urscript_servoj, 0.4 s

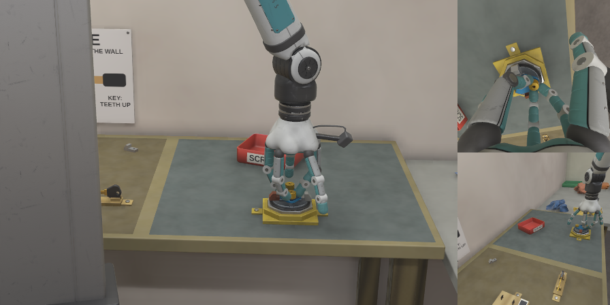R joints 75 49 102 0 30 -169, 194 -506 59, 0 1 -100, -6 100 1, 14, tips 0 -15 146, 89 -29 145, 9 12 147, -9 12 146, -89 -29 145. Torso joints 823. Camera -1098 -96 647, 91 -20 -35, -21 -98 1
servoj([1.3116, 0.8493, 1.7775, -0.0021, 0.5188, -2.9438])
rq_move(232)
set_thumb([0.000, -0.015, 0.146])
set_index([0.089, -0.029, 0.145])
set_middle([0.009, 0.012, 0.147])
set_ring([-0.009, 0.012, 0.146])
set_little([-0.089, -0.029, 0.145])
set_torso([0.823])

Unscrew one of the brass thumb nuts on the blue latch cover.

servoj([1.3134, 0.8431, 1.7810, -0.0018, 0.5212, -2.9700])
rq_move(255)
set_thumb([0.000, -0.006, 0.142])
set_index([0.090, -0.029, 0.145])
set_middle([0.005, 0.005, 0.142])
set_ring([-0.004, 0.006, 0.142])
